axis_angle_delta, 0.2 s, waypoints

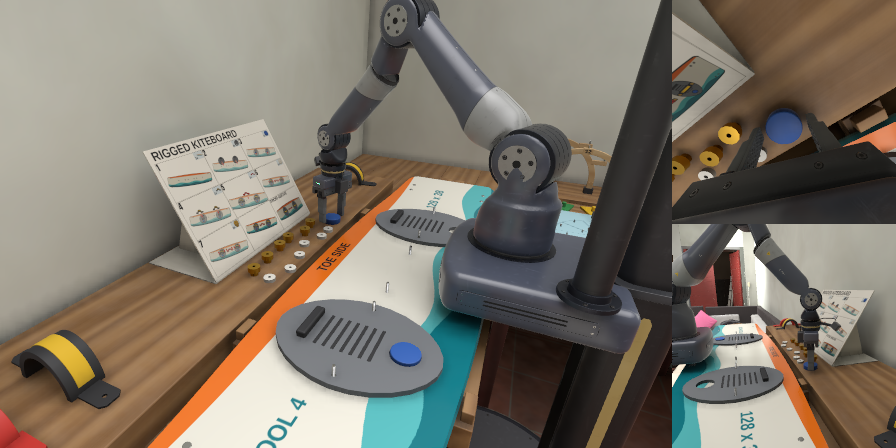R 526 -168 21, 0 0 -100, -34 -94 0, 63. Base. Camera 95 802 477, 36 -84 -42, -91 -41 3

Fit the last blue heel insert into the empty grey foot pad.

position: 0.0 0.1 0.0; gripper: 2.3
base: 0.0 0.0 0.0
